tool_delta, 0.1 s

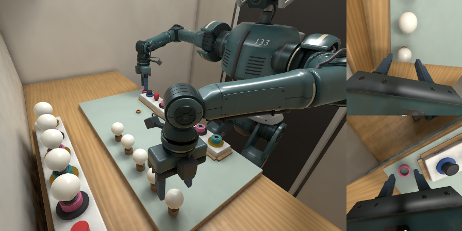R -142 401 966, 0 100 0, 38 0 -93, 51. L 22 350 265, 0 100 0, 87 0 49, 60. Base. Camera 1287, 3 52 85, 100 -5 0

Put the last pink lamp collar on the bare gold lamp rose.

R501501506 L500500500500500500500 B500500500
